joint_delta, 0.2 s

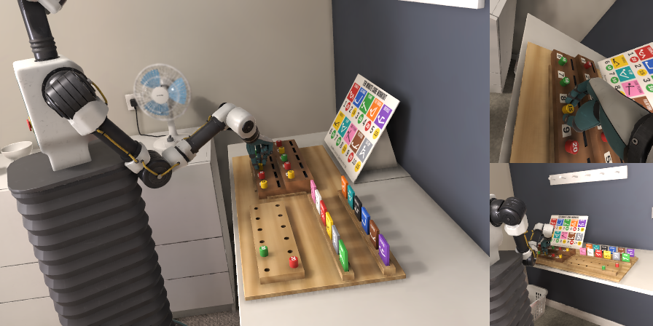R joints 26 -9 90 11 -84 -32, 559 -115 962, 2 -1 -100, 82 58 1, 22, tips 14 27 124, 24 64 125, 6 65 125, -10 43 56, -22 41 51. Torso joints 457. Base. Camera -86 -1363 1574, 39 83 -39, 87 -47 -12

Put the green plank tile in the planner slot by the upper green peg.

R514507537502453518509t500497500i500506500m500504500r500498505l500498505 B500500500
